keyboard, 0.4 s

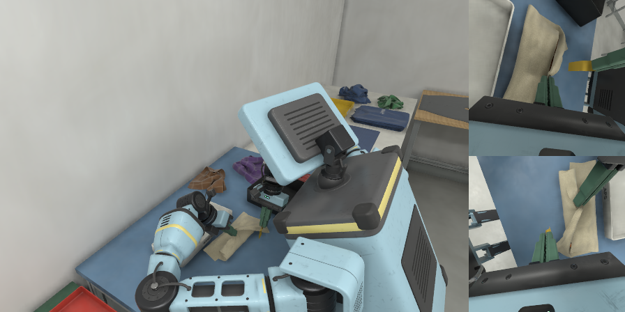R 95 725 798, -17 97 -17, -84 -5 54, 1. L -12 767 797, 59 77 23, 76 -43 -49, 2. Base. Camera 821, 0 50 86, 100 1 0

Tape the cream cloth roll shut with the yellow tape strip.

R> a12 r16 w4 k5 l7 x1 L> d9 r8 s6 i2 j4 x2
